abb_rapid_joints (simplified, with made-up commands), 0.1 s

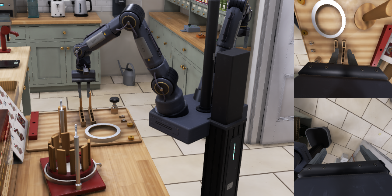R joints 51 -5 -13 90 -10 76 -63, 182 -567 1166, 0 0 -100, 0 -100 0, 110. L joints 30 13 -1 102 -21 56 128, 367 442 1040, 0 1 -100, 52 85 0, 28. Torso joints 590. Base. Camera -1118 1427 1704, 68 -64 -36, -68 -73 3
T_ROB_R: MoveAbsJ [50.7,-4.5,-12.8,90.4,-10.1,76.2,-62.8], v10, fine, tool0;
T_ROB_R: g_MoveTo 110.0;
T_ROB_L: MoveAbsJ [30.0,12.9,-1.0,102.2,-20.9,56.2,127.9], v10, fine, tool0;
T_ROB_L: g_MoveTo 28.2;
Set_torso [590.0];
Set_base [0.0,0.0,0.0];

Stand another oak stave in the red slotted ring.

T_ROB_R: MoveAbsJ [50.7,-4.5,-12.8,90.4,-10.0,76.1,-62.8], v10, fine, tool0;
T_ROB_L: MoveAbsJ [25.4,17.3,2.2,99.0,-22.5,57.6,137.3], v300, fine, tool0;
